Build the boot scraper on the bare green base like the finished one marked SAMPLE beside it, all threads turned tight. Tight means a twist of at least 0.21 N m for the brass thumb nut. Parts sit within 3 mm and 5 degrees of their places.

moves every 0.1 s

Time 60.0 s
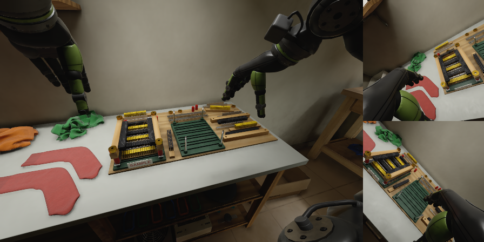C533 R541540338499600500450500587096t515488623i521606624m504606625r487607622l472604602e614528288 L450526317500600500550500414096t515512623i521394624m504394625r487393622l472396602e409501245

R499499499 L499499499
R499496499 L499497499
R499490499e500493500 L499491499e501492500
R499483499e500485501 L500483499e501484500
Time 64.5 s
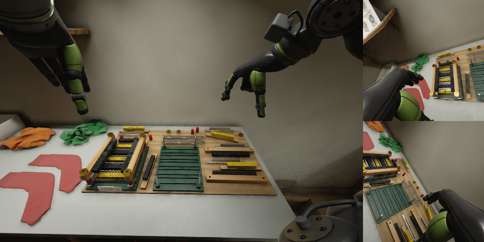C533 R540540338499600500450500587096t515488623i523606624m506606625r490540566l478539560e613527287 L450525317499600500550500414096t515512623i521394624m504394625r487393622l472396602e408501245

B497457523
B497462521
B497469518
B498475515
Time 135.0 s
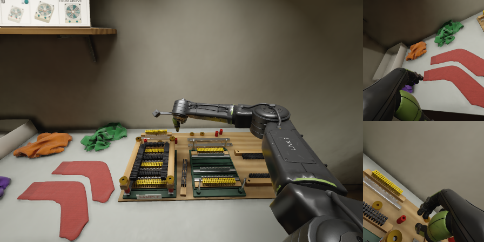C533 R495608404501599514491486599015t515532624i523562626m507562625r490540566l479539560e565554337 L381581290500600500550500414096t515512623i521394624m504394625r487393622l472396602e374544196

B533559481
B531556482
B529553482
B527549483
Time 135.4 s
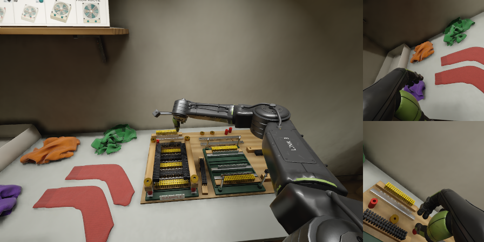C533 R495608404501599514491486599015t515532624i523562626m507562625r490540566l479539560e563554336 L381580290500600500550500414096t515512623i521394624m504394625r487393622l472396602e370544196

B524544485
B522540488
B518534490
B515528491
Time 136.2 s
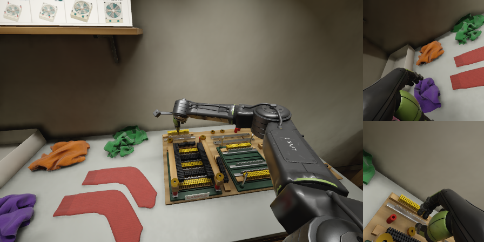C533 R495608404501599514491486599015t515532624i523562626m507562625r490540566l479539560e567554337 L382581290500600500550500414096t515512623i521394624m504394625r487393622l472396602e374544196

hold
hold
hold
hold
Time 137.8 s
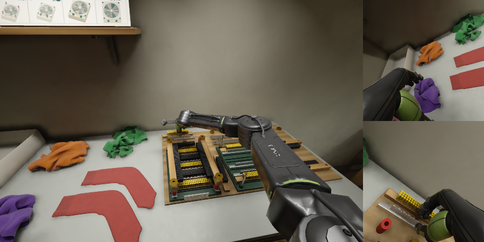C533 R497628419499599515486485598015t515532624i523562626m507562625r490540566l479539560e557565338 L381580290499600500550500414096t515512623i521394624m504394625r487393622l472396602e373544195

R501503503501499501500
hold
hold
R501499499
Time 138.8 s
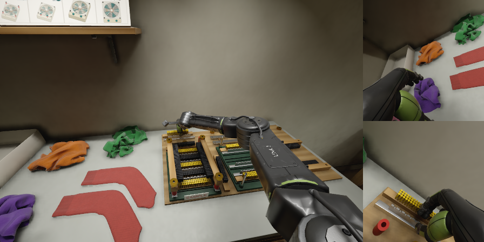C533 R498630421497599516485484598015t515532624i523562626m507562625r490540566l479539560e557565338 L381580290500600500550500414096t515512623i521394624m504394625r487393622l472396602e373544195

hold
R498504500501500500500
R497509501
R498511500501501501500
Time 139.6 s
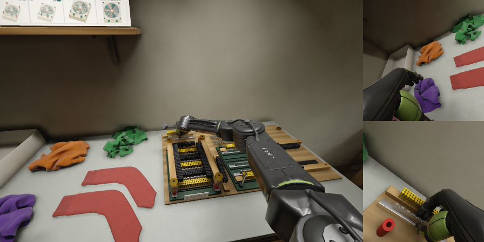C533 R497635422497598517486482597014t515532624i523562626m507561625r490540566l479539560e554568338 L381580290499600500550500414096t515512623i521394624m504394625r487393622l472396602e373544196

hold
Rt500505500i500494500m500496501
hold
Rt500505500i500493499m500496500
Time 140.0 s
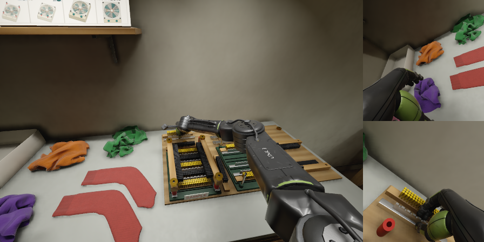C533 R497635422497598517486482597009t515534624i523559626m507558625r490540566l479539560e554569338 L381580290500600500550500414096t515512623i521394624m504394625r487393622l472396602e373544196

Rt500505500i500493500m500494500
Ri500494500m500494500
Rt500501499i500499499m500499499
Rt501508497i499497497m499498497r500500499l500500499
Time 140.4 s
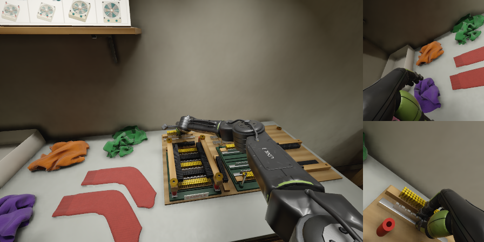C533 R497635422497598517486483597001t515537625i524553626m507553626r490540566l479539560e554569338 L381580290499600500550500414096t515512623i521394624m504394625r487393622l472396602e373544195

Rt501515494i498495496m499496496r500500497l500500497
Rt502518494i498493497m499493497l501500497
Rt502516494i498492497r500500497
R501490498r500500497l501501497
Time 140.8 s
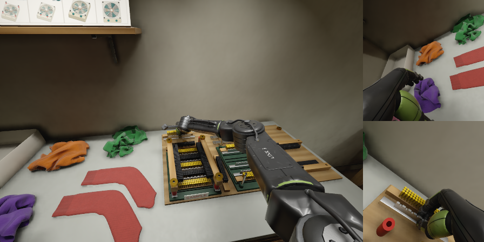C533 R497635422497599517486483597000t515540624i523554625m506554625r490540563l479539557e554569338 L381580290499600500550500414096t515512623i521394624m504394625r487393622l472396602e373544195

R503475497t502514494m500493496r500500497
R512464493r500500497l500500498
R525463486501500499500r500500497l500500498e533478496
R535467481
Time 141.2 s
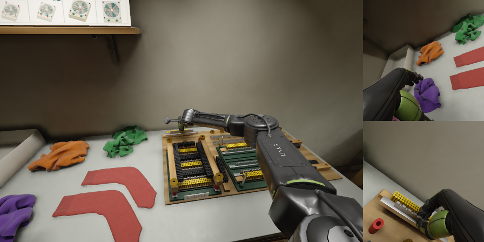C533 R502623419498598518486482597000t515539624i523553625m507553624r490540560l479539554e564562337 L381580290500600500550500414096t515512623i521394624m504394625r487393622l472396602e373544195

R540471479
R541474478501499500500m499494497r500501498l500501498
R541473478
R540474478500500499500
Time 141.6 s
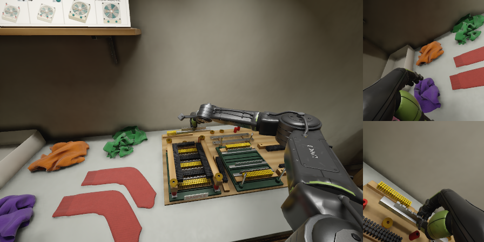C533 R519612410498598520485480597000t515539624i523553625m506553624r491541557l479540552e585557329 L381581290499600500550500414096t515512623i521394624m504394625r487393622l472396602e373544195

R540474478500500499500r499501499l500501499
R541478477501500499500
R544483476
R545487476501500499500r500502499
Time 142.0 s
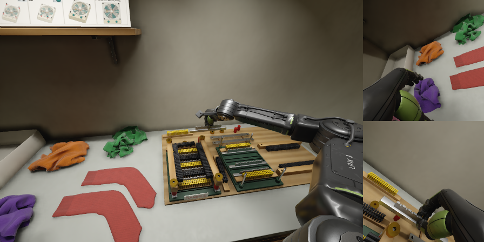C533 R535603401499598521485479597000t515539624i523553625m506553624r490541557l478541551e601556316 L381581290499600500550500414096t515512623i521394624m504394625r487393622l472396602e373544196

R545492476
R544502476
R542513477500500499500
R539522478501500499500e519506465
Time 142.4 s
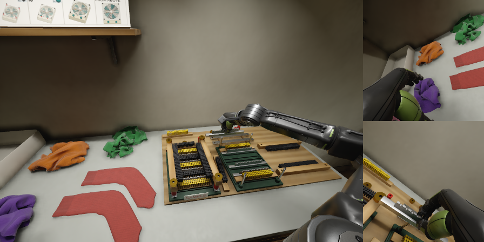C533 R557603390500598522485478596000t515539624i523553625m506553624r490543556l478541551e614557300 L381581290499600500550500414096t515512623i521394624m504394625r487393622l472396602e373544196

R537529479e517507467 Le500502501
R535531480
R534530481501500499500
R532529482501500499500
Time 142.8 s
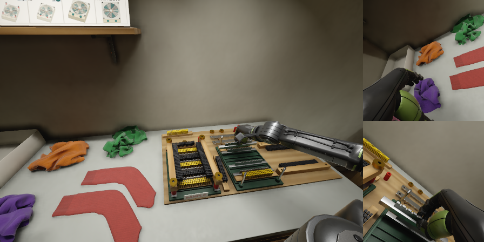C533 R573616382501597523485477596000t515539624i523553625m506553624r490543556l478541551e620558287 L381580290499600500550500414096t515512623i521394624m504394625r487393622l472396602e372544196

R527524485
R518515490
R508506495
R501500498
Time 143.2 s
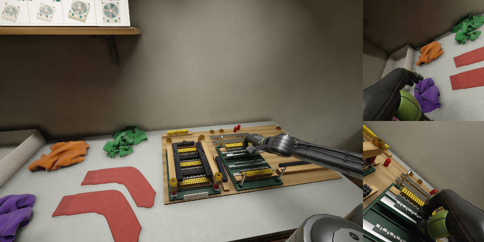C533 R581624378500597524485477596000t515539624i523553625m506553624r490543556l478541551e622557281 L381580290499600500550500414096t515512623i521394624m504394625r487393622l472396602e372544196

hold
hold
hold
hold
R498498499
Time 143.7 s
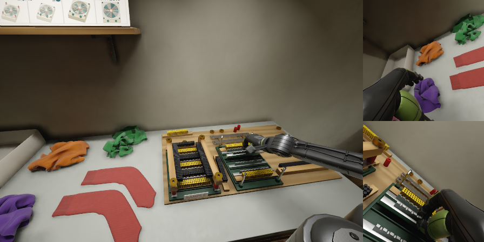C533 R581624378501597524485477596000t515539624i523553625m506553624r490543556l478541551e622557281 L381580290499600500550500414096t515512623i521394624m504394625r487393622l472396602e372544196

R498498499501500500500
Rt501515495
R500498499
hold
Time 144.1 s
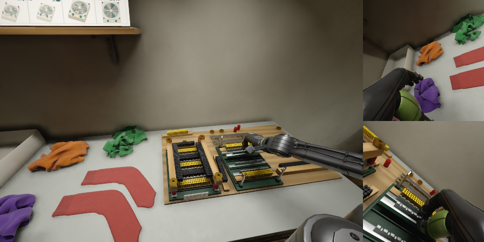C533 R580624378500597524485476596000t515539624i523553625m506554624r490543556l478541551e622557281 L381580290499600500550500414096t515512623i521394624m504394625r487393622l472396602e372544196

R500499499
R499507499499500499500
R498513500
R499511500
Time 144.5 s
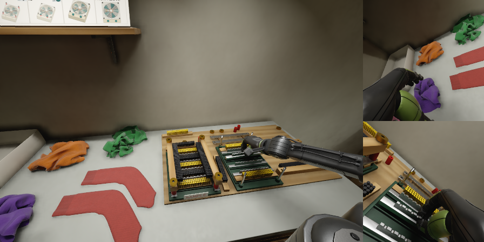C533 R580628378501597523485477596000t515539624i523553625m506554625r490543556l478541551e622558283 L381580290499600500550500414096t515512623i521394624m504394625r487393622l472396602e372544196

R499507499
R498503497
R496500496e500504498
R498501497498500502500
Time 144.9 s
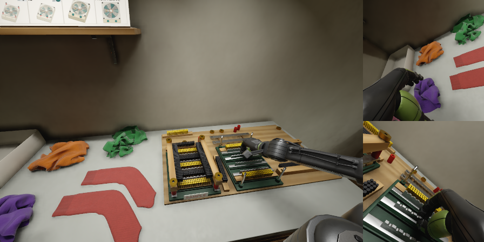C533 R579630377501597523485477596000t515539624i523553625m506554625r490543556l478541551e621559283 L381580290499600500550500414096t515512623i521394624m504394625r487393622l472396602e372544196

R500502500495500504500
R500503503491500502500
R498502505489500500500
R498502504490499499500
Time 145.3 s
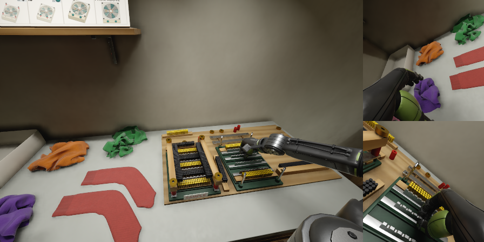C533 R580632378499600510485490598000t514539624i523553625m506554625r490543556l478541551e620557288 L381580290499600500550500414096t515512623i521394624m504394625r487393622l472396602e372544196

R498501502494499499500
R498499500497500500500
R499498499499500500500
hold
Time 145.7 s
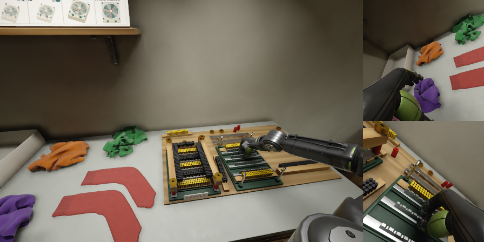C533 R580632379499600505485495599000t515539624i523553625m506554625r490543556l478541551e619557290 L381580290499600500550500414096t515512623i521394624m504394625r487393622l472396602e372544196

hold
Rt501508498i499496499m500497499
Rt501500500i500499500m500499500
Rt500498500i500502500m500502500
R498497498500501500500t500496500i500504500m500504500
R496486497500505500500t500490500i501512500m500511500r500499502l500499501
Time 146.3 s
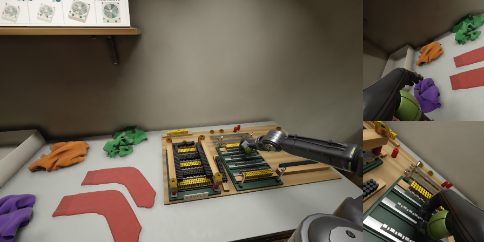C533 R579632378499600505486495599006t514536624i523557625m506557625r490543556l478541551e619557290 L381580290499600500550500414096t515512623i521394624m504394625r487393622l472396602e372544196

R493476497500510500500t501488500i500513500m500513500r500497503l500498505
R487480495499519500500t501491500i500510500r500498506l500499504
R482490493498528500500r500499504l500499503
R478494493498532500500t500499500l501499504
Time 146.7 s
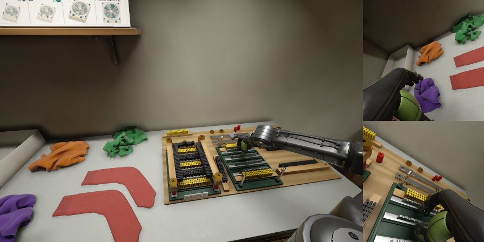C533 R573625376500600503519497598028t515525624i523568625m506568625r490540561l478540555e618557293 L381580290499600500550500414096t515512623i521394624m504394625r487393622l472396602e372544196

R477495494498532501500r500500502l501499504
R478495493498532501500r500500502l501500504
R478495492498532501500r500500502
R478495492498532502500r500500502
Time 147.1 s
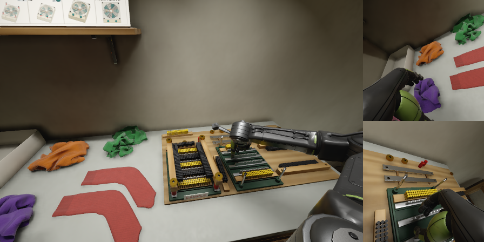C533 R563623374499600500563501578028t515525624i523569625m506569625r490540564l479539559e610558307 L381580290499600500550500414096t515512623i521394624m504394625r487393622l472396602e373544196

R478496492498531502500r500500502e473498534
R479496492498531502500r500500502e471496532
R479496492498532502500
R479496492499532502500
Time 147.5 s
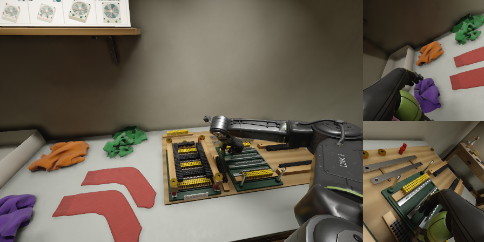C533 R554622370495600499592505540028t515525624i523569625m506569625r490540566l479539560e598557320 L381580290499600500550500414096t515512623i521394624m504394625r487393622l472396602e373544196

R479495492499530503500
R483496493499525502500
R487497494500520502500
R493498496500511501500
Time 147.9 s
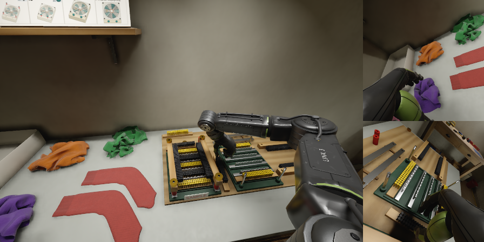C533 R547621368492600500600508506028t515525624i523569625m506569625r490540566l479539560e589558327 L381580290499600500550500414096t515512623i521394624m504394625r487393622l472396602e373544196

hold
hold
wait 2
R501500500
hold
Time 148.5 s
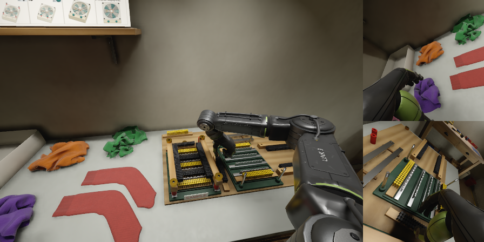C533 R547621368493600500600507505028t515525624i523569625m506569625r490540566l479539560e588558327 L381580290499600500550500414096t515512623i521394624m504394625r487393622l472396602e373544196

hold
R501499499
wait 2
R502507499
R503514499500500501500
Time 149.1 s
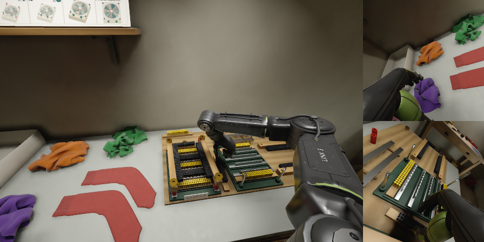C533 R548622368492600500600507505028t515525624i523569625m506569625r490540566l479539560e588558327 L381580290499600500550500414096t515512623i521394624m504394625r487393622l472396602e373544196

R502518499
R501518500500500500500
R500518499
R500516499
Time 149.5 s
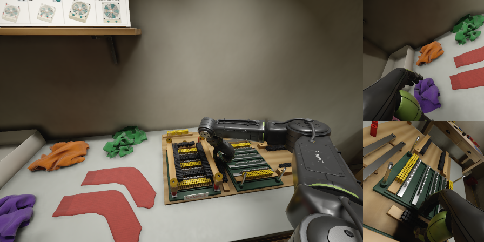C533 R548631368492600500600508505028t515525624i523569625m506569625r490540566l479539560e588561327 L381580290499600500550500414096t515512623i521394624m504394625r487393622l472396602e373544196

R500509499
R500502499
hold
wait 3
R500498499
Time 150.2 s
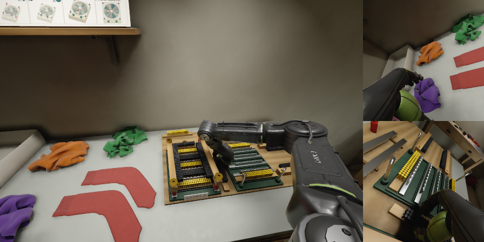C533 R548634368492600500600508505028t515525624i523569625m506569625r490540566l479539560e587562328 L381580290499600500550500414096t515512623i521394624m504394625r487393622l472396602e373544196

Re499496501
hold
hold
hold
R500499499t500505500i500495500m500496500
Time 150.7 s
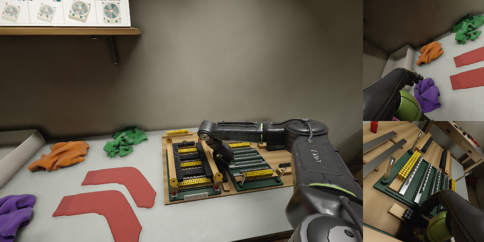C533 R548633368492600500600508505028t515525624i523569625m506569625r490540566l479539560e587561328 L381580290499600500550500414096t515512623i521394624m504394625r487393622l472396602e373544196

hold
Rt500505500i500495500m500496500
Rt500504500i500495500m500496500
Rt500499500i500497500m500496501
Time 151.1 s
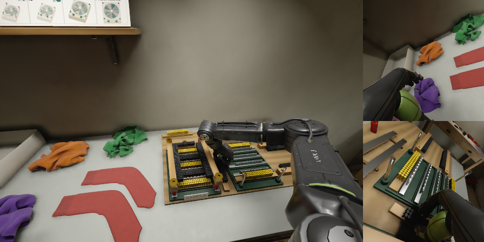C533 R548633368492600500600508505019t515530625i523563626m506564625r490540566l479539560e587561328 L381580290499600500550500414096t515512623i521394624m504394625r487393622l472396602e373544196

Ri500500499m500496501
Rt500506498i500497499m500500499
Rt501513497i500495499m500498498r500500498l500500498
Rt502518495i499493498m500496497r500500497
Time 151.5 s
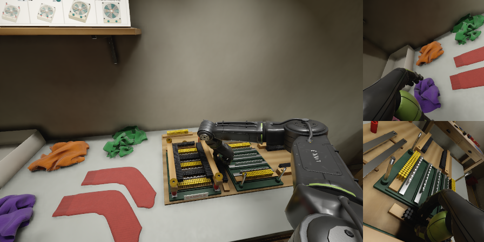C533 R548633368492600500600508505018t515530624i524562625m507563625r490540566l479539559e587561328 L381580290499600500550500414096t515512623i521394624m504394625r487393622l472396602e373544196

Rt501515496i499492498m499494498l501500497
R500490499r500500497
R501474499i499491497r500500497l501501497
R502458500500498500500t502514496m500494497
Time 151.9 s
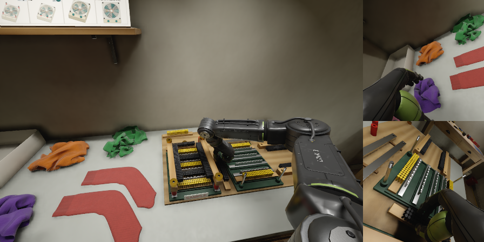C533 R548628368492600500600508505016t514531624i524562626m506563625r490540562l479539556e588560327 L381580290499600500550500414096t515512623i521394624m504394625r487393622l472396602e373544196

R504446501500493500500r500500497l500500498
R507442502500488499500l500500498
R509443504499483499500r500501497l500500498e510482492
R512459506499478498500e514486489
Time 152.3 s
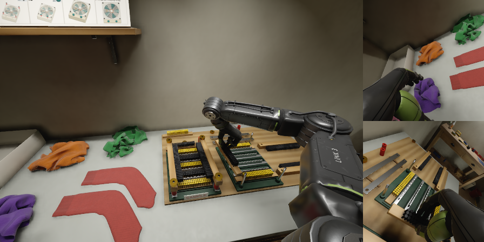C533 R550604370493600498597507522016t514531624i524561625m506563625r490540559l479540553e593553324 L381580290499600500550500414096t515512623i521394624m504394625r487393622l472396602e373544196

R515484507500472498500t503515496l500501498
R517503509500468497500r499501498
R517512510500467497500
R517515509501467498500
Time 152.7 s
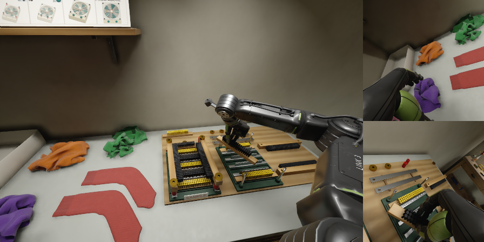C533 R557603374498600496577504563016t515531624i524561625m506563625r490542556l478541551e602554316 L381581290499600500550500414096t515512623i521394624m504394625r487393622l472396602e373544196

R517516509501467498500r500502499l500501499
R517516508501467498500
R517516508502467498500
R517517509502467499500
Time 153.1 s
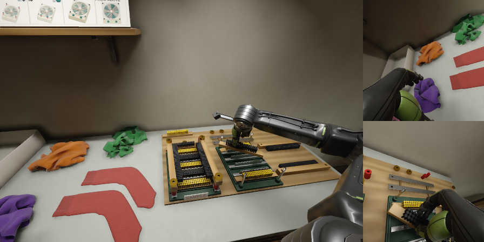C533 R565610378503600498536501593016t515531624i524561625m506563625r490543555l478542551e612557304 L381580290499600500550500414096t515512623i521394624m504394625r487393622l472396602e373544196

R517516509502467499500
R516514508502470499500
R513512506502475500500e507503485
R508507504502483500500e504503491
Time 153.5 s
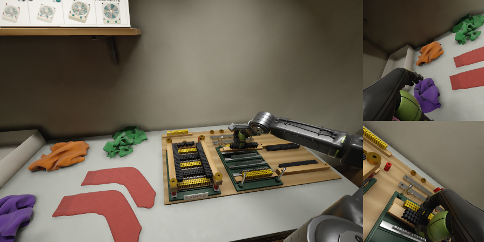C533 R571617382504600502493498600016t515531624i524561625m506563625r490543555l478542550e616557296 L381580290499600500550500414096t515512623i521394624m504394625r487393622l472396602e372544196

R504502501e501502496
Re500501498
hold
hold
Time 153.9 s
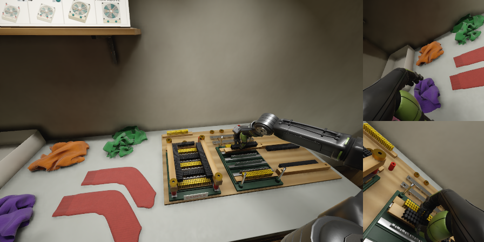C533 R572618383504600504486497599016t515531624i524561625m506563625r490543555l478542550e617558295 L381580290499600500550500414096t515512623i521394624m504394625r487393622l472396602e373544196

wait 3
R499499498
hold
hold
R500498498
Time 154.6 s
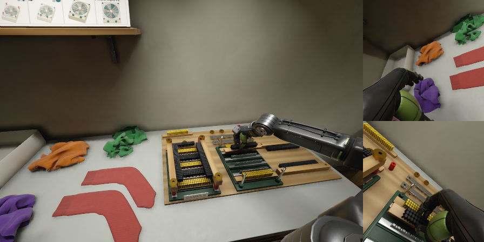C533 R572618383504600503487497599016t515531624i524561625m506563625r490543555l478542550e617558295 L381580290499600500550500414096t515512623i521394624m504394625r487393622l472396602e373544196

hold
R500499499
R500506499500501498500
R500513499500502496500
R500515499t504515495i498491497m500495498
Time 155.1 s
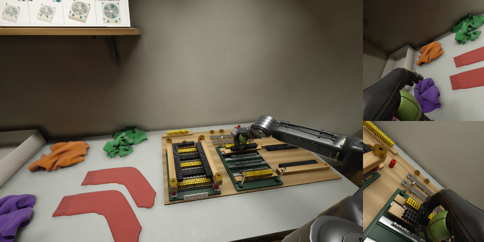C533 R572621383507600503488498599016t515531624i524561625m506563625r490543555l478542550e616558296 L381580290499600500550500414096t515512623i521394624m504394625r487393622l472396602e372544196

R500514499
R501511499
R500506499
R497502497
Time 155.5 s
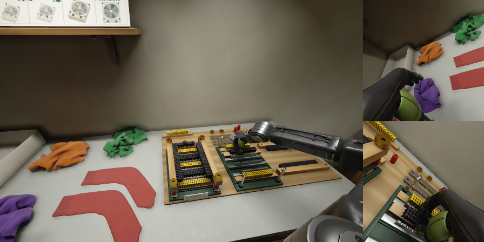C533 R573627383508600503488498599016t516531624i524562625m507562625r490543555l478542550e616558297 L381580290499600500550500414096t515512623i521394624m504394625r487393622l472396602e372544196

R496500495
R498500496499500502500
R500501499497500504500
R500501502494500503500
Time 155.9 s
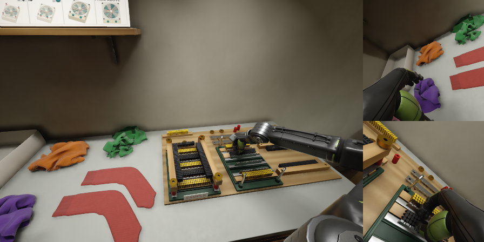C533 R572628382505600501488499599002t518540622i523555623m506559623r490543555l478542550e616558297 L381580290499600500550500414096t515512623i521394624m504394625r487393622l472396602e372544196

R500499504493500501500t499504499i500499500
R500500504495500500500t498497501i501503501m500502501r500499501l500500501
R501501502497500499500t498498501i501502501m500502501r500499503l501499502
R501501501498500499500t498501501i500501501m500500501l501499502
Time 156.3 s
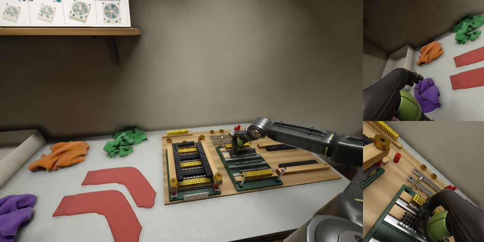C533 R572627384504600493488507599003t517540622i523556624m506559624r490542557l478542551e614558301 L381580290499600500550500414096t515512623i521394624m504394625r487393622l472396602e373544196

Rt499503500i500499500
R502502499t499505499i499497500m500497500
Rt499507498i499496499m500496499r500500499
R502502499t500508497i499496499l500500499
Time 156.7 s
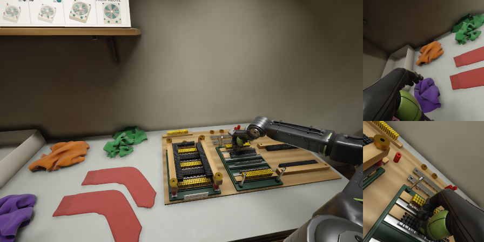C533 R572627384504600492488508599000t517540623i523554624m506557624r490542558l479541553e614558302 L381580291499600500550500414096t515512623i521394624m504394625r487393622l472396602e373544197

Rt500509497i500497499m500497499r500501498l500501499
Rt499506498i500499500m500499500r500500499
Rt499498500i501505501m500505501r500499502l500500501
Rt498487502i501513502m500512502r500498506l501498505
